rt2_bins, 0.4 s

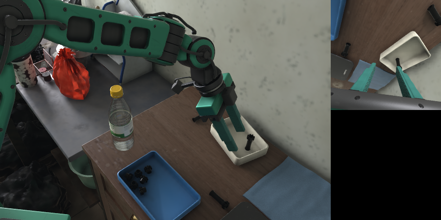R 769 401 94, 46 -11 -88, 33 94 6, 60. Camera 636 -154 720, -7 71 -70, 99 10 0

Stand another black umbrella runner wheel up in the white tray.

0 124 93 133 154 177 115 136
